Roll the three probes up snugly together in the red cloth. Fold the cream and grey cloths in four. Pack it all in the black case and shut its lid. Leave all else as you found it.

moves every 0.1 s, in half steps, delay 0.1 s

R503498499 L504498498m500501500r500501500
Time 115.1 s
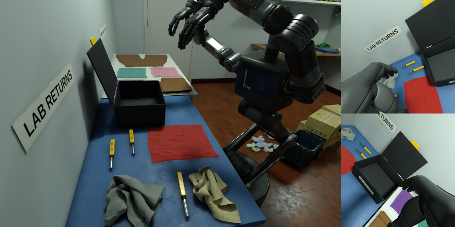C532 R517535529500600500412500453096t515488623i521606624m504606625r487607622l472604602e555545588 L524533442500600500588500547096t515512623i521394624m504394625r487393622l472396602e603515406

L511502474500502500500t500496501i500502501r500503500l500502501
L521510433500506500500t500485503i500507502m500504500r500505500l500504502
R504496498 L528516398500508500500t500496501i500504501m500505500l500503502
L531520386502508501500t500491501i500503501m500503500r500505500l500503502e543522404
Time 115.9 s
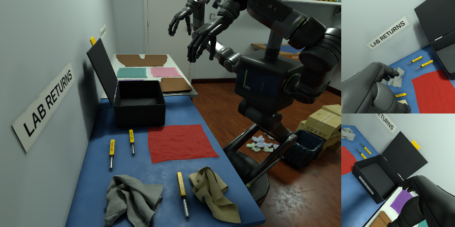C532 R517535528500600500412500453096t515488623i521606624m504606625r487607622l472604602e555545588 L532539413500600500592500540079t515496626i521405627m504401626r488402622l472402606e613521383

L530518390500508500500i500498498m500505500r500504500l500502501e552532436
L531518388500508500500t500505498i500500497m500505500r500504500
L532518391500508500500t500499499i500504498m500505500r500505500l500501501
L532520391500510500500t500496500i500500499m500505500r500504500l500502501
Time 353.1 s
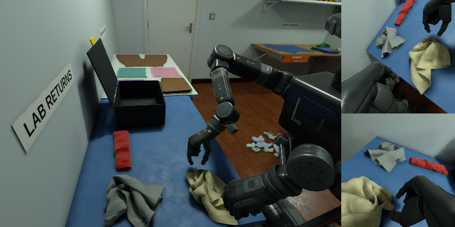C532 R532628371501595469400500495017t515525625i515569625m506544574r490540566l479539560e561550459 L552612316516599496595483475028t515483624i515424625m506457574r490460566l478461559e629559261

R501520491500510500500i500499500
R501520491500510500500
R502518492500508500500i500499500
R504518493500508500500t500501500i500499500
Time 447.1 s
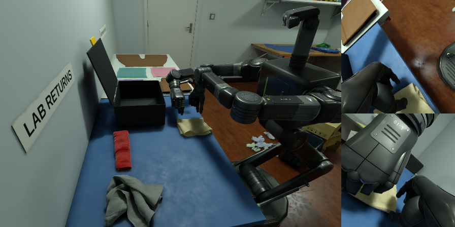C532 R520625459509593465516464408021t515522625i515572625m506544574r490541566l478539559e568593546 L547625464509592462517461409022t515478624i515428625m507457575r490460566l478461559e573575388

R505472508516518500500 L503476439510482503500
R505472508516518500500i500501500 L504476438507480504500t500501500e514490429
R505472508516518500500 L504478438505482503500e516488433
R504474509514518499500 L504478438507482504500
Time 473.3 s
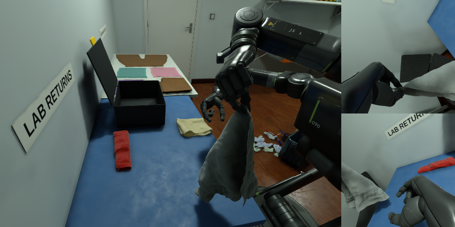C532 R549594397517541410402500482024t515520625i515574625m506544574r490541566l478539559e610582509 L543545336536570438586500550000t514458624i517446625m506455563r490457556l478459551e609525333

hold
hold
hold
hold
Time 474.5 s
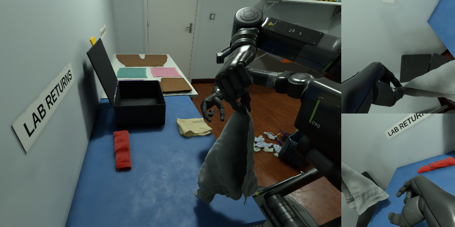C532 R549594397517541410402500482024t515520625i515574625m506544574r490541566l478539559e610582509 L543545336536570438586500550000t514458624i517446625m506455563r490457556l478459551e609525333

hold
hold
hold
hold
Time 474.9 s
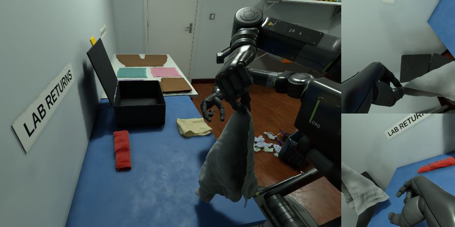C532 R549594397517541410402500482024t515520625i515574625m506544574r490541566l478539559e610582509 L543545336536570438586500550000t514458624i517446625m506455563r490457556l478459551e609525333

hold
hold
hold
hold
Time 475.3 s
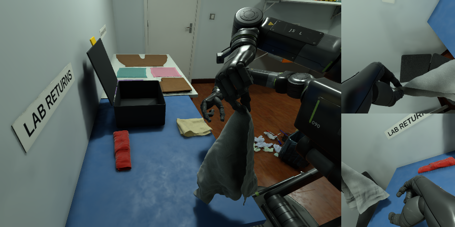C532 R549594397517541410402500482024t515520625i515574625m506544574r490541566l478539559e610582509 L543545336536570438586500550000t514458624i517446625m506455563r490457556l478459551e609525333

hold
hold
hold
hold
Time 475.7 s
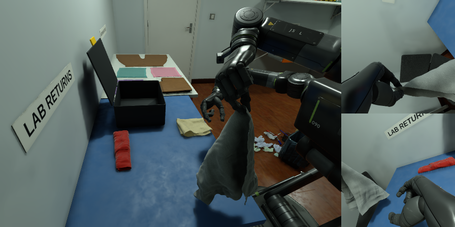C532 R549594397517541410402500482024t515520625i515574625m506544574r490541566l478539559e610582509 L543545336536570438586500550000t514458624i517446625m506455563r490457556l478459551e609525333

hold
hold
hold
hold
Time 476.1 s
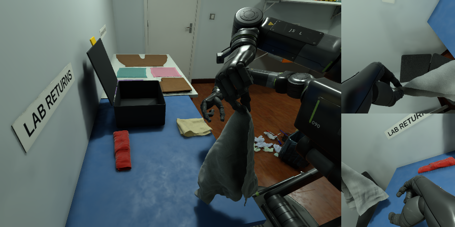C532 R549594397517541410402500482024t515520625i515574625m506544574r490541566l478539559e610582509 L543545336536570438586500550000t514458624i517446625m506455563r490457556l478459551e609525333

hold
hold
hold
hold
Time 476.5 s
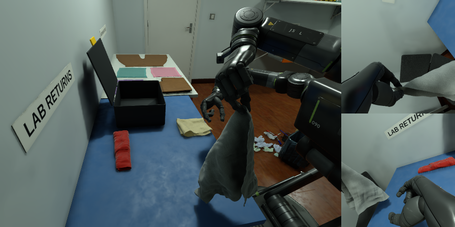C532 R549594397517541410402500482024t515520625i515574625m506544574r490541566l478539559e610582509 L543545336536570438586500550000t514458624i517446625m506455563r490457556l478459551e609525333

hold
R507504492500506500500 L502502501500498500500
R513506487500510500500e500496500 L499504506502498501500
R520510482500514500500e500502500 L498508508503498502500
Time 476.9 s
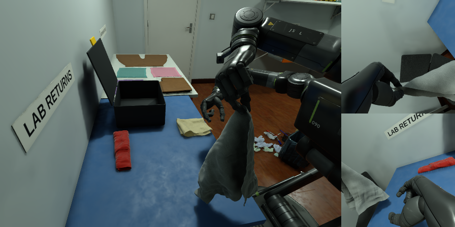C532 R549594397516541410401500483024t515520625i515574625m506544574r490541566l478539559e610582509 L543545336537570438586500551000t514458624i517446625m506455563r490457556l478459551e609525333

R520506482497514501500t501499500i500501500e499510497 L496508507502498504500
R520510482498514499500e498520496 L496510507503496502500
R516506481497514501500t500499500 L495508509
R515508483500514500500 L497508510503498502500
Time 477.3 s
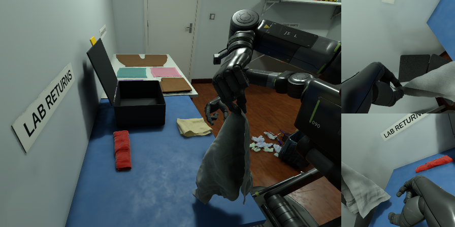C532 R553596394507540409400500492025t515519625i515575625m506544574r490541566l478539559e610584509 L541548338537571440585500552000t514458624i517446625m506455563r490457556l478459551e608527335

R516506484499514502500 L498508508502498504500
R517506482500514500500 L498506508
R517508482497514501500t500499500 L496508507502498501500
R515508483498514499500 L496508507503496502500
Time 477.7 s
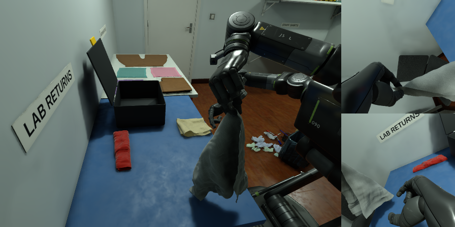C532 R555598390499539408400500502026t515519625i515575625m506544574r490541566l478539559e608590507 L540550340537573442584500554000t514458624i517446625m506455563r490457556l478459551e607529337

R517508482500514500500i500501500 L496508507
R518506481499514502500 L498508508503498502500
R517508482499514502500 L498508508502498501500
R517508482497514501500 L497508505503498502500
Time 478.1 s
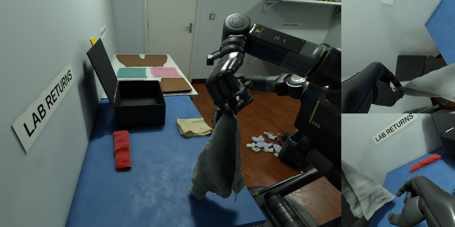C532 R557600387490539408401500511027t515518625i515576625m506544574r490541566l478539559e606596503 L539552342537574444584500555000t514458624i517446625m506455563r490457556l478459551e606531340

R515506483498514499500 L496508507503498502500e492518514
R512504488500510500500 Le491516507
hold
hold
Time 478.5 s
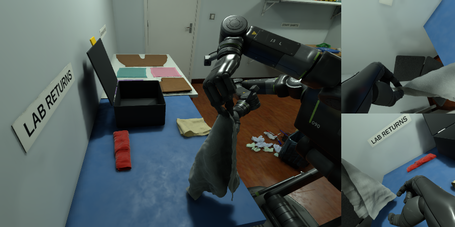C532 R559601385482538409402500520027t515518625i515576625m506544574r490541566l478539559e604602498 L537553344537575446583499556000t514458624i517446625m506455563r490457556l478459551e605533342

hold
hold
hold
hold
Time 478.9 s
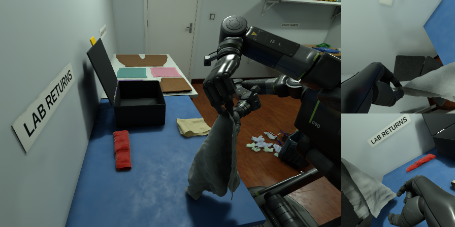C532 R560601385481538409402500520027t515518625i515576625m506544574r490541566l478539559e604602498 L538553344537575446583500556000t514458624i517446625m506455563r490457556l478459551e604534342

hold
hold
hold
hold
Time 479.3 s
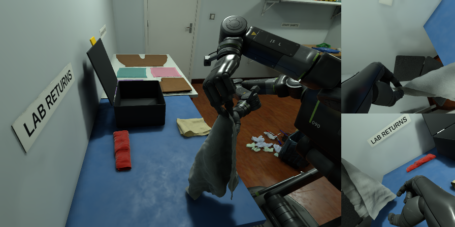C532 R560602385481538409402500520027t515518625i515576625m506544574r490541566l478539559e604602498 L537553344537575446583500556000t514458624i517446625m506455563r490457556l478459551e604534342

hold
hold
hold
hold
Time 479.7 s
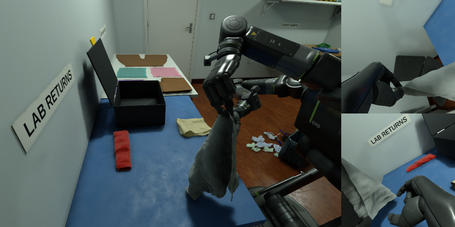C532 R560602385481538409402500520027t515518625i515576625m506544574r490541566l478539559e604602498 L537553344537575446583500556000t514458624i517446625m506455563r490457556l478459551e604534342

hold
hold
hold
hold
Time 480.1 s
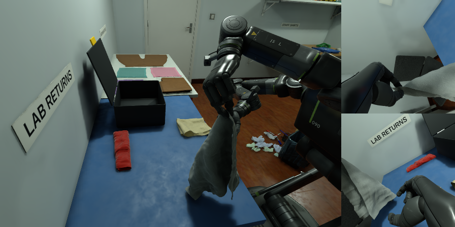C532 R560602385481538409402500520027t515518625i515576625m506544574r490541566l478539559e604602498 L538553344537575446583500556000t514458624i517446625m506455563r490457556l478459551e604534342

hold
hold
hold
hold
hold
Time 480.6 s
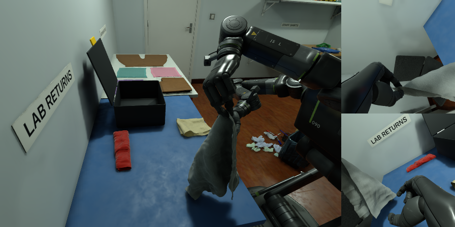C532 R560602385481538409402500520027t515518625i515576625m506544574r490541566l478539559e604602498 L537553344537575446583500556000t514458624i517446625m506455563r490457556l478459551e604534342

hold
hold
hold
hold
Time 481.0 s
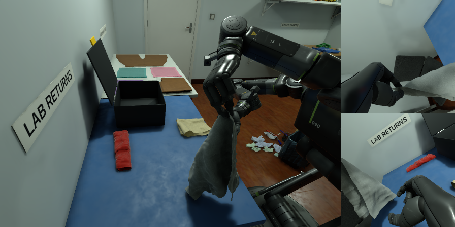C532 R560602385481538409402500520027t515518625i515576625m506544574r490541566l478539559e604602498 L538553344537575446583500556000t514458624i517446625m506455563r490457556l478459551e604534342

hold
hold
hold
R502498497
